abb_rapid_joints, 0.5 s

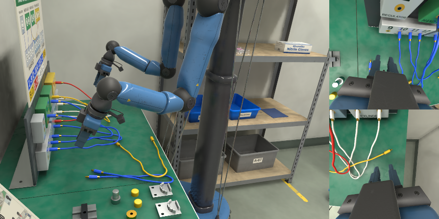R joints 25 -5 118 14 -94 -34, 449 -330 124, 39 8 -92, 21 -98 0, 27. L joints 19 8 105 19 -92 -23, 544 302 134, 42 -19 -89, -17 -98 13, 24. Torso joints 737. Base. Camera 528 1146 613, -29 -87 -39, -96 28 7
T_ROB_R: MoveAbsJ [25.3,-5.0,118.3,14.2,-93.9,-34.2], vmax, fine, tool0;
T_ROB_R: g_MoveTo 27.3;
T_ROB_L: MoveAbsJ [19.2,7.7,104.5,18.5,-91.8,-23.3], vmax, fine, tool0;
T_ROB_L: g_MoveTo 23.6;
Set_torso [737.4];
Set_base [0.0,0.0,0.0];

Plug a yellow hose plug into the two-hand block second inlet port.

T_ROB_R: MoveAbsJ [17.7,-3.7,114.5,3.1,-89.6,-7.8], vmax, fine, tool0;
T_ROB_L: MoveAbsJ [28.1,4.0,110.7,24.0,-100.6,-49.1], vmax, fine, tool0;
Set_base [-0.1,0.0,0.0];
